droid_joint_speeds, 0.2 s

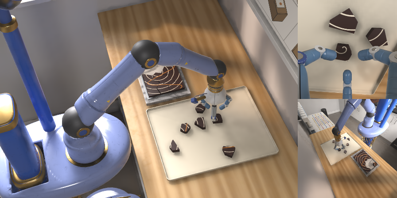R joints -8 48 -2 85 3 47 -60, 593 61 892, 0 0 -100, 43 90 0, 44, tips 0 -30 133, 26 15 133, -26 15 133. Torso joints 577. Base. Camera 118 -1040 2428, 12 63 -77, 96 -28 -8

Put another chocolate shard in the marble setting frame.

[0.05, 0.09, -0.04, -0.12, 0.01, 0.03, 0.04, 0.69, 0.000, 0.000, 0.000, 0.000, 0.000, 0.000, 0.000, 0.000, 0.000, 0.000, 0.000, 0.000, 0.00]
